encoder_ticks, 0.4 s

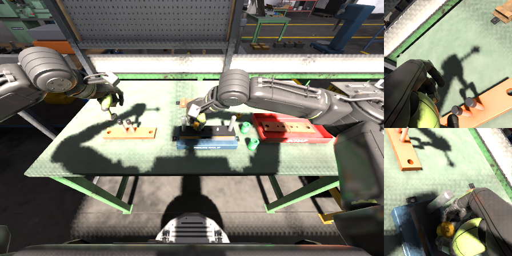R joints 90 34 -79 118 69 -74 47, 431 -13 90, 0 0 -100, 77 64 0, 20, tips 15 28 124, 21 63 126, 4 64 126, -13 57 122, -28 59 110. L joints 97 67 -77 122 72 -83 55, 459 269 131, 0 0 -100, -100 -2 0, 31, tips 16 -16 107, 16 -79 108, 6 -43 74, -10 -41 66, -22 -39 60. Torso joints 323. Base. Head 0 48. Camera 101 1 440, 67 0 -74, 0 -100 0
3069,2429,1153,3394,2831,1209,2581,20,15,28,124,21,63,126,4,64,126,-13,57,122,-28,59,110,3146,2814,1167,3432,2862,1100,2672,31,16,-16,107,16,-79,108,6,-43,74,-10,-41,66,-22,-39,60,323,0,0,2048,2049,2593

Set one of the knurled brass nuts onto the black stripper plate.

3059,2431,1147,3397,2818,1215,2584,6,17,42,121,20,54,123,4,58,124,-13,58,122,-28,59,110,3146,2815,1167,3432,2862,1101,2672,31,16,-15,108,16,-80,108,6,-43,74,-10,-41,66,-22,-39,60,323,0,0,2048,2048,2592
